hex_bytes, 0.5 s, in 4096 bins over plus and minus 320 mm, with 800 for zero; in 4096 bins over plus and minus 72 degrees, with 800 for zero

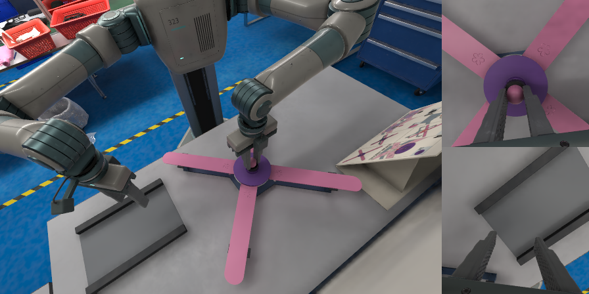R -303 503 198, 0 100 0, -98 0 22, 64. L 30 562 327, 0 100 0, 84 0 54, 27. Base. Camera 680, -10 82 57, 99 12 0

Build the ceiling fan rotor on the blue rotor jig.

8008008008008008008067FE80081B800800800DDA800800800
